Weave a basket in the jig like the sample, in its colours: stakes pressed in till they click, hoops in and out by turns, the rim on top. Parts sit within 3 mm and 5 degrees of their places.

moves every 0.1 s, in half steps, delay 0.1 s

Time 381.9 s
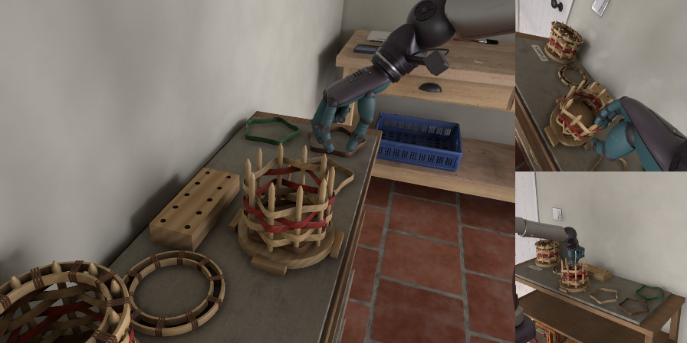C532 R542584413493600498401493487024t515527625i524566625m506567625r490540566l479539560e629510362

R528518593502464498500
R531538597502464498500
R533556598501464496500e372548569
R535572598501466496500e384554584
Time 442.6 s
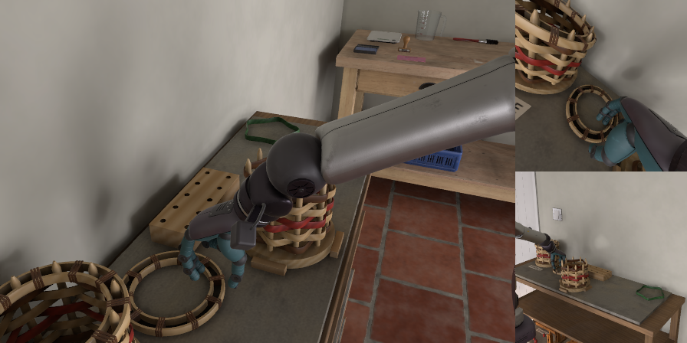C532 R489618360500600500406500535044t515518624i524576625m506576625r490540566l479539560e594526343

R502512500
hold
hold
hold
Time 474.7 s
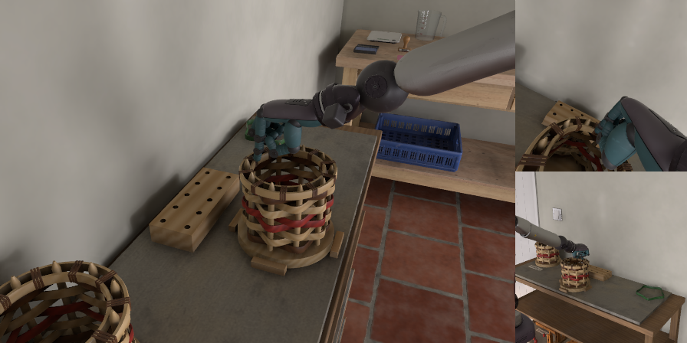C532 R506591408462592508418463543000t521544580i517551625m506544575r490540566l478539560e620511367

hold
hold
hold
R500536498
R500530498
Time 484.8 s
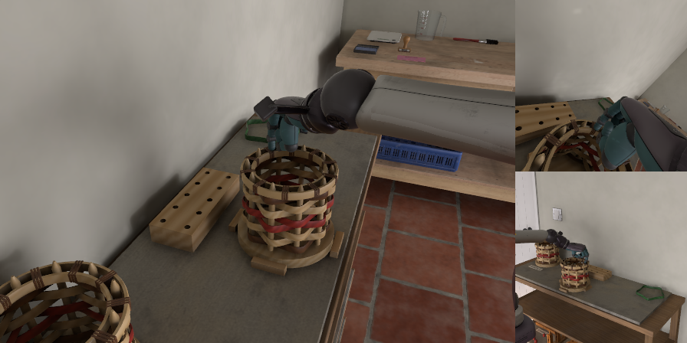C532 R513590414481594529473466590000t521544580i521556626m506544575r487553621l478539560e598541315

R506518499496502501500r502492494
hold
Rr501495498
Rr501496500
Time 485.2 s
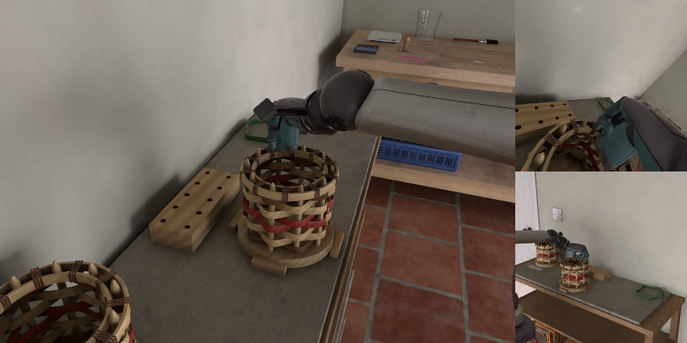C532 R514590414481594529473466590000t521544580i521556626m506544575r488551618l478539560e597541315

Ri500499499r501497501
hold
Rr499496501
Ri500501500r498497502
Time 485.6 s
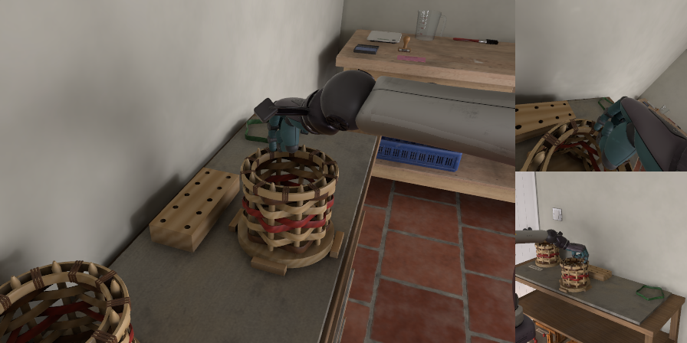C532 R514590414481594529473467590000t521544580i521555625m506544575r489552619l478539560e597541315

hold
Rr498498501
Ri500500501r499500500
Rr500501500
R506520501496502501500r502501499
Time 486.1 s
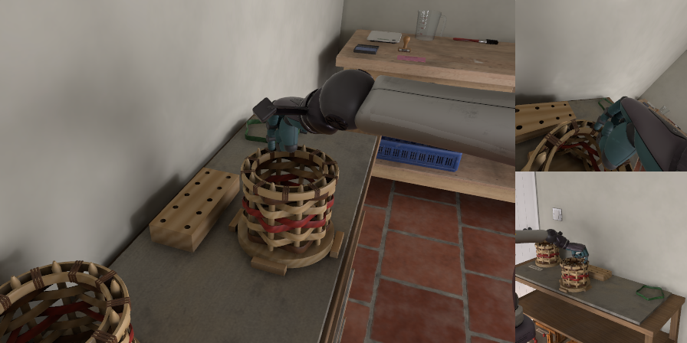C532 R513590414482594529472466590000t521544580i521556625m506544575r486552620l478539560e597541315

R504520501498502498500r502501500
R502520502499502496500r503501501
R500522502499502492500i499499499
R501524504499500490500r501499502
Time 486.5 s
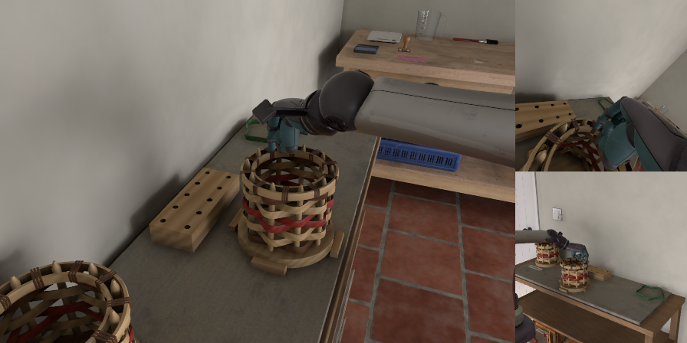C532 R514590414483594530473466590000t521544580i521556626m506544575r489553619l478539560e597541315

R501526504501500490500i499498498r499498502
R503528504499500490500i499497498r498498502
Ri500496499r498499501
Rr497500501
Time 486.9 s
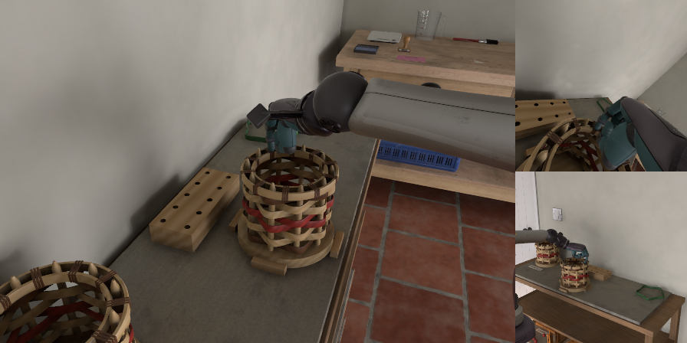C532 R513590414487594532471466589000t521544580i520556624m506544575r489552620l478539560e596542315

R506526503496502499500i501493499r497501500
Ri501492499r498503500
Rr499504500
Ri500493499r501502500
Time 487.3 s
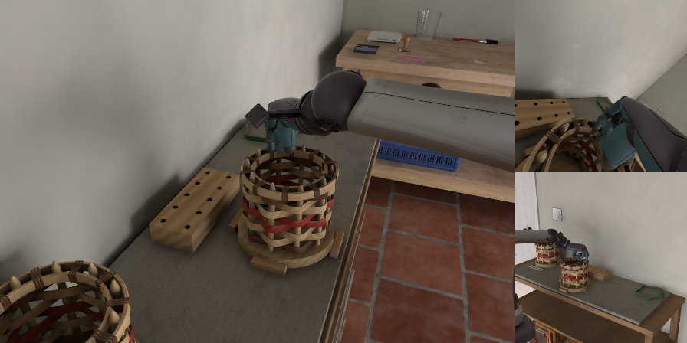C532 R513590414487594532471466589000t521544580i522555625m506544575r486552620l478539560e595542315

R502528500i499495498r502500500
Ri498496498r502498500
Ri497502499
Ri497503499
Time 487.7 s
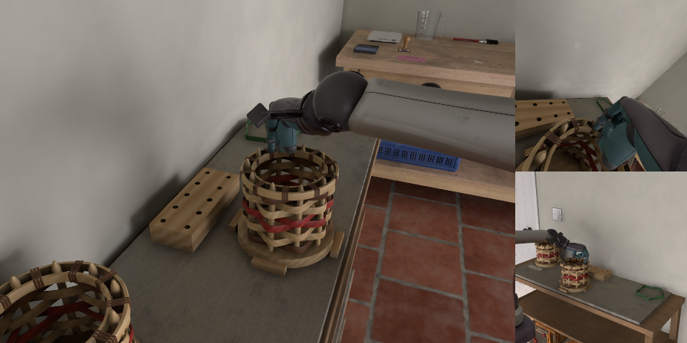C532 R514590414487594532471466589000t521544580i522555626m506544575r487553620l478539560e596542315

Ri497502499
Ri499499499
Ri501496500r500499500
Ri502492499
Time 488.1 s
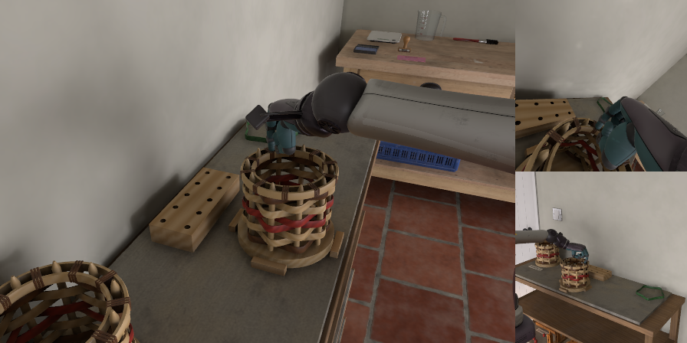C532 R513591414487594532471466589000t521544580i519558625m506544575r488553620l478539560e595542315

R504528503i502492499r500498500
R502530502i502492499r500499500
R502534500496500499500i501492499
R500536498i500492498r500502500
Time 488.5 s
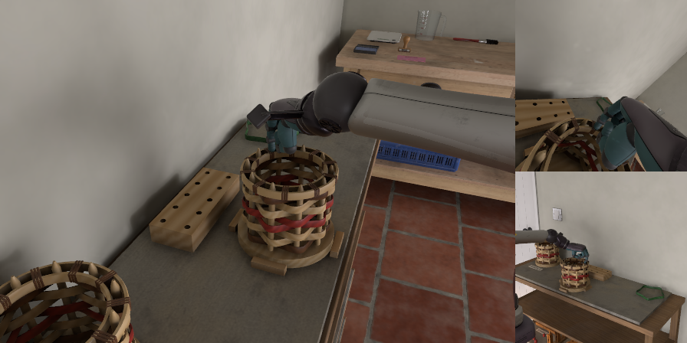C532 R514591415487594532471466589000t521544580i522556626m506544575r488551620l478539560e595542315

R500538498i499492497r500503500
R500540498i498492496r500503501
Ri497493497
Ri497492496r500500501
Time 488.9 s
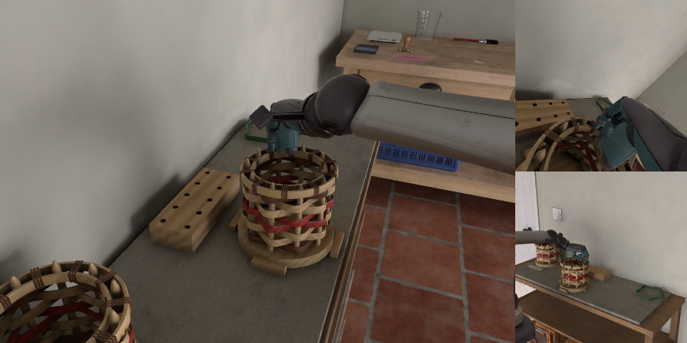C532 R514591414485594532472465589000t521544580i523557626m506544575r488554620l478539560e596543314

R500538500i497489495r500498501
Ri498487495r500496500
Ri500487496r500494500
R504538499494502497500i502490498r501493499
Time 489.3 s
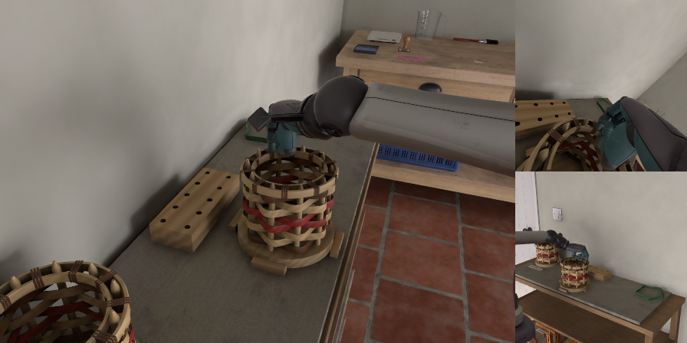C532 R513591414486594533471465589000t521544580i519556625m506544575r488554620l478539560e595543314

R504538499i502492499
Ri502494499r501494498
Ri502495499r501496497
Ri502497499r500498497
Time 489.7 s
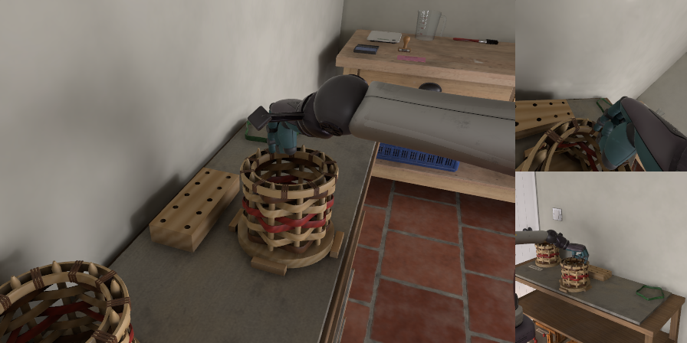C532 R514591414486594533471465589000t521544580i521553626m506544575r488551620l478539560e595543314

Ri501500499r500500497
Ri499504500r499504501
Ri497504500
Ri497501499r500502502
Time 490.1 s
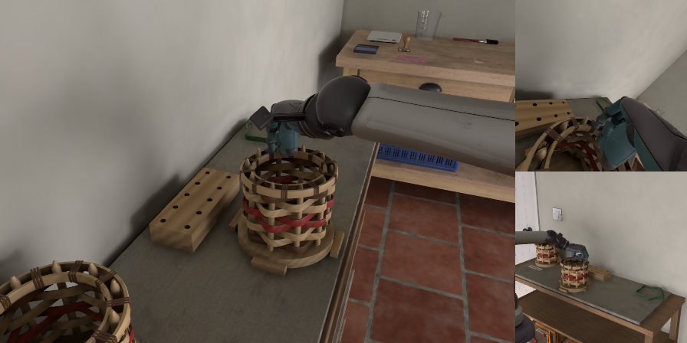C532 R514591414485594532472465589000t521544580i523557625m506544575r488550618l478539560e596543314

Ri497498499r500502503
Ri497494499r501500503
Ri499492499r501498502e497494508
Ri501492499e503478520
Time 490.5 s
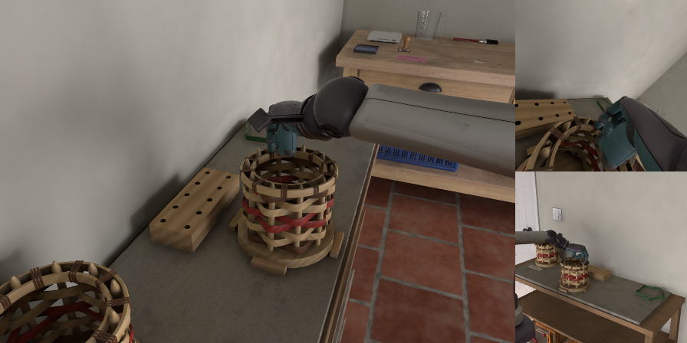C532 R513591414486594532471465589000t521544580i519559625m506544575r488552619l478539560e595543314

Ri502492499r500499502e510462533
Ri502492499r498501502e513454541
Ri502492498r497503502e514454545
Ri501492497r497504502e514456549
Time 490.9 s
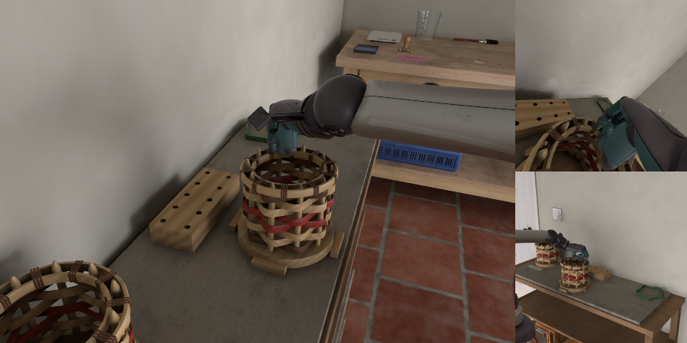C532 R514591414486594532471465589000t521544580i521556626m506544575r488551620l478539560e598537318

Ri501494498r498504501e513458551
Ri500497498r499505501e511458553
Ri498499498r501505501e509460555
Ri497499498r502504501e508464557
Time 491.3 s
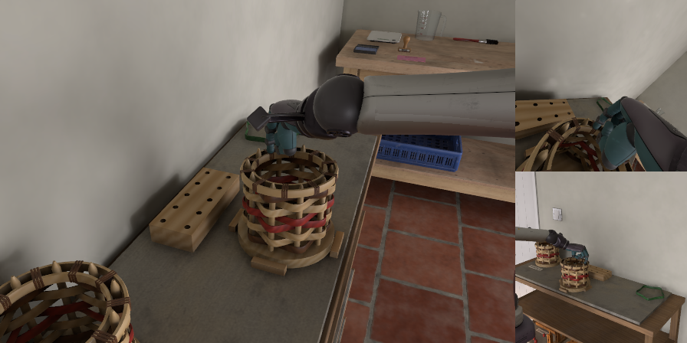C532 R514591414486594532472465589000t521544580i523557626m506544575r486553620l478539560e602529326

Ri496494497r503501501e508466561
Ri497489497r503497500e506468564
Ri497492499r502493500e506472564
Ri499492499r500491498e504474564
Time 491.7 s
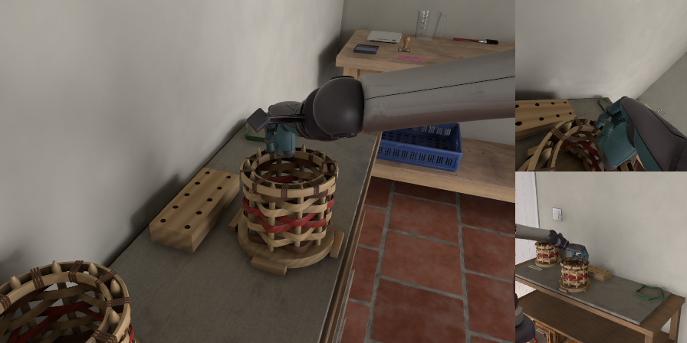C532 R513591414485594532471465589000t521544580i520559625m506544575r489556621l478539560e605523336

Ri500492499r499489496e502478562
Ri502492499r499487494e500482561
Ri502492499r500487493e500486559
Ri502492498e497490557
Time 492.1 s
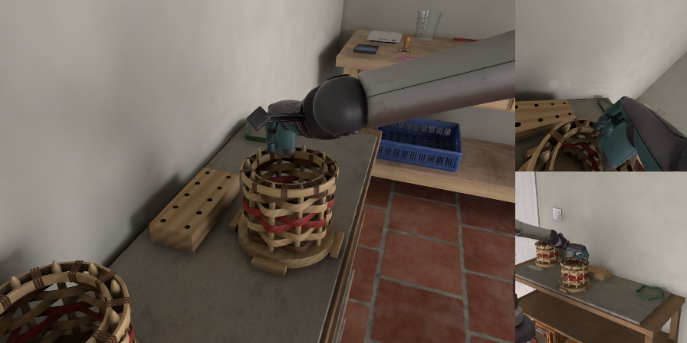C532 R513591414485594532472465589000t521544580i520556626m506544575r488553621l478539560e607518347

R506538499i501492497r501491494e495492555
Ri502498499r501493495e495494551
R508532497i501501499r501495496
R508526497496500497500i499503500r501497496
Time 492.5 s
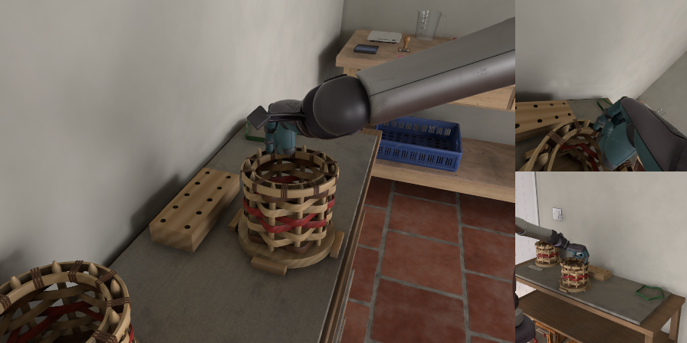C532 R513591415485593532472465589000t521544580i523556626m506544575r487551620l478539560e609515356

R508518499i497502499r501497497
R508510501498502498500i497497498r501496497
R508504503498502498500i497492497r501495498
R508496501498502500500i498490497r501494500
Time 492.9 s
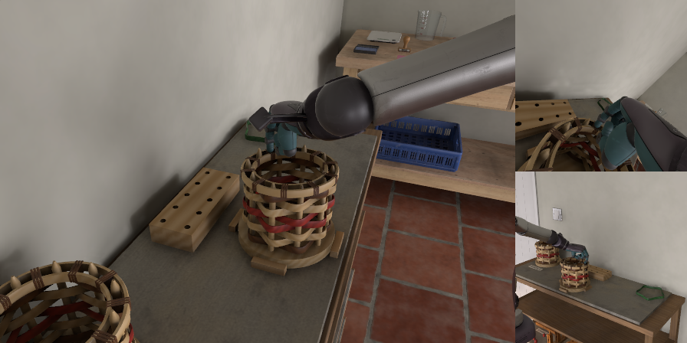C532 R513591414485594532471465589000t521544580i521561626m506544575r488553619l478539560e610515358

R506480499i498491498r501495501
R504464499i499494498r500497502
R509458491498494500500r499502502
R520466481496486501500r499504501
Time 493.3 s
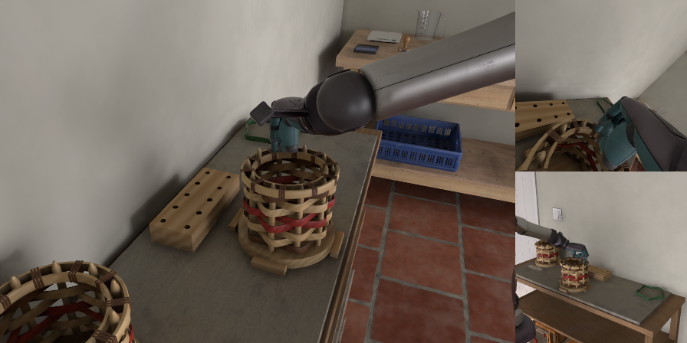C532 R514589414485594531472466590000t521544580i518551623m506544575r489547619l478539560e612514359

R528478466494476501500r499504500e566480528
R535490457492468501500
R536496451492464501500
R538498449492464501500r500501500
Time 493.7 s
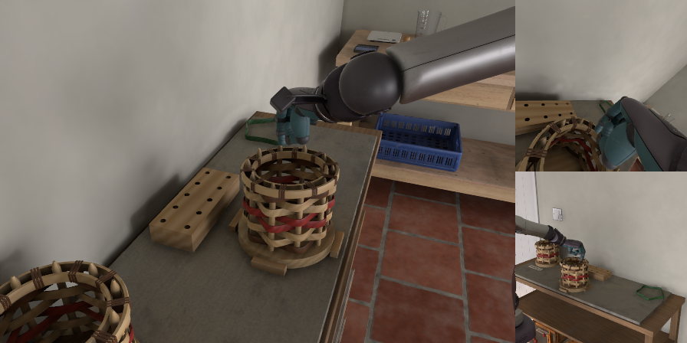C532 R517584409481595527462468587000t521544580i518551623m506544575r488552620l478539560e622511363

R537498447492464501500
R538498449490464501500
R538500449490462501500
R538500449490462501500
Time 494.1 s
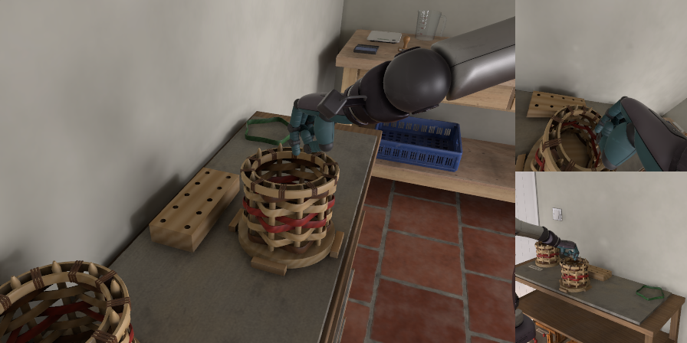C532 R523584399476595518444472578000t521544580i518551623m506544575r488552620l478539560e635509367

R536500451492464501500
R532500455492468501500
R526502466494476501500
R517504478496484501500
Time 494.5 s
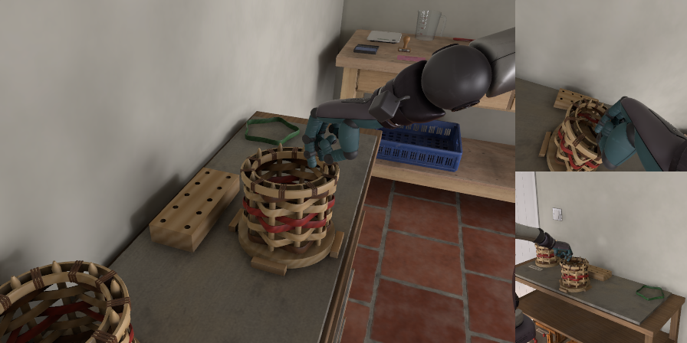C532 R529584390472596507429475565000t521544580i518551623m506544575r488552620l478539560e647510370

hold
R503504496498496500500
R502502500
hold
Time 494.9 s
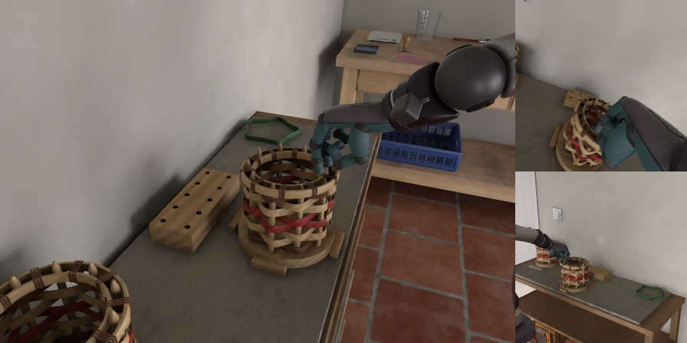C532 R531585387472596504424475560000t521544580i518551623m506544575r488552620l478539560e650510371

hold
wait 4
R500500502500502498500
R498504500502508498500
R494506499505514495500
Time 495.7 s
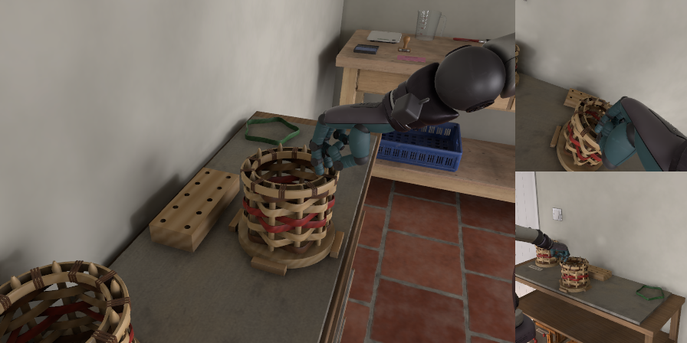C532 R531585387472596503424476561000t521544580i518551623m506544575r488552620l478539560e650510371

R492506497507518495500
R490506497507518495500
R492506497505518495500
R492508497505516495500
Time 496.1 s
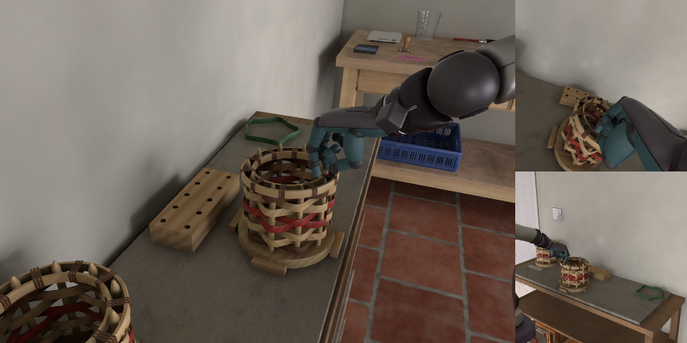C532 R529586387475597509429476566000t521544580i518551623m506544575r488552620l478539560e646509370

R496506499
R498508500502506498500
R502508500
R502508500
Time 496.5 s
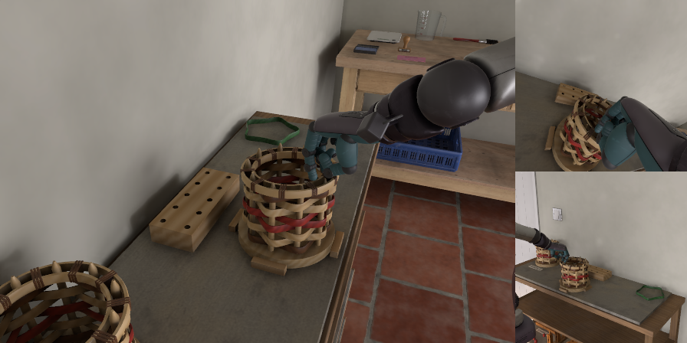C532 R528587387478597513434476571000t521544580i518551623m506544575r488552620l478539560e641509368

R502508500
R502508502
R502510502
R502512502
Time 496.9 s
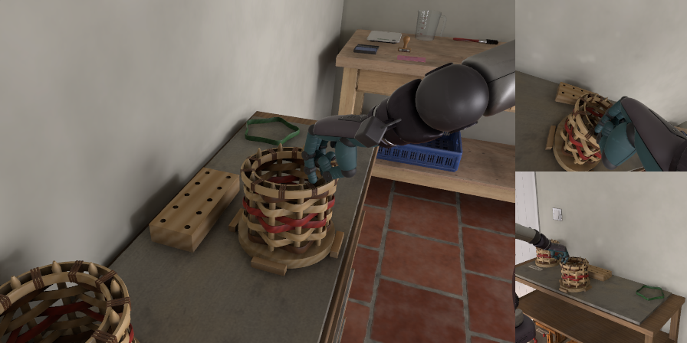C532 R528588386478597513434476571000t521544580i518550622m506544575r488552620l478539560e640509368

R502514502
R502514502
R502514502
R502516502r501501500
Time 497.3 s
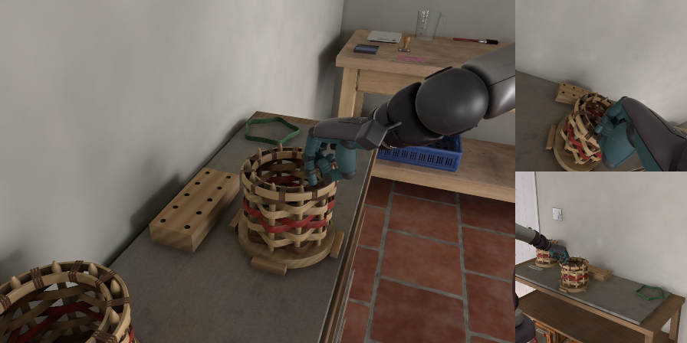C532 R528589386478597513434476571000t521544580i518550622m506544575r488552620l478539560e640509368

R502518502
R500498502
Rr500502501
R500496502r499501501
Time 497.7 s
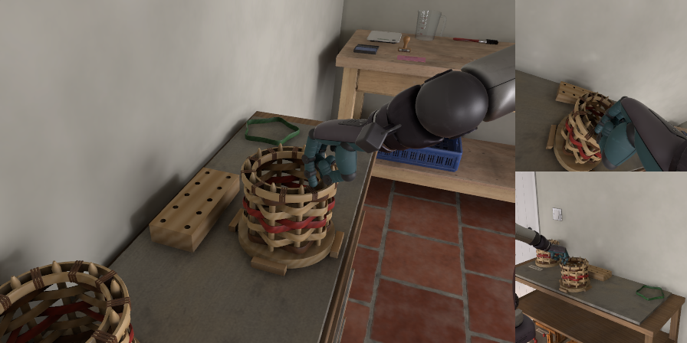C532 R528590386478597513434476571000t521544580i518550622m506544575r489553620l478539560e640509368

Rr499500500
hold
Rr500499500
hold
R504500499
hold
